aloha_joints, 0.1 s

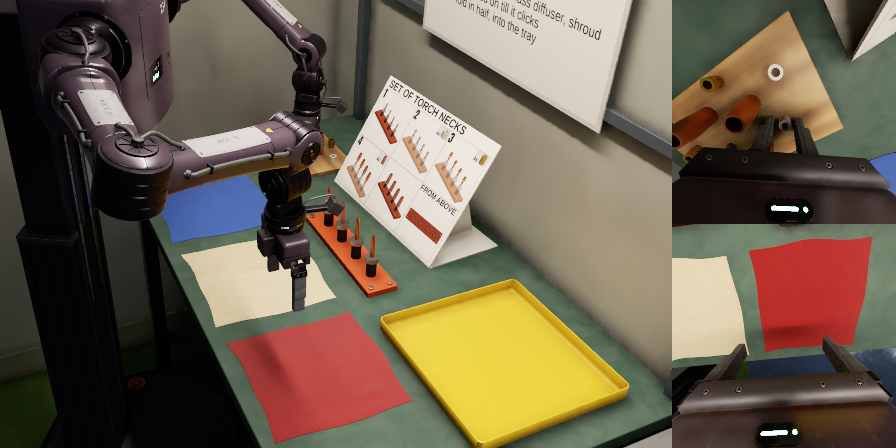R joints 78 60 -92 115 -81 -11 115, 400 -243 161, 0 0 -100, 49 -87 0, 110. L joints 79 79 -121 90 -49 -3 95, 354 488 30, 0 0 -100, -10 -100 0, 28. Torso joints 847. Base. Camera 550 -1287 970, -5 84 -54, 100 8 3
[1.386, 1.386, -2.108, 1.579, -0.854, -0.045, 1.659, 0.26, 1.360, 1.045, -1.606, 2.008, -1.414, -0.190, 2.013, 1.00, 0.847, 0.000, 0.000, 0.000]

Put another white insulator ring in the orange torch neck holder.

[1.372, 1.374, -2.110, 1.568, -0.838, -0.042, 1.662, 0.26, 1.360, 1.045, -1.606, 2.009, -1.414, -0.190, 2.013, 1.00, 0.847, 0.000, 0.000, 0.000]
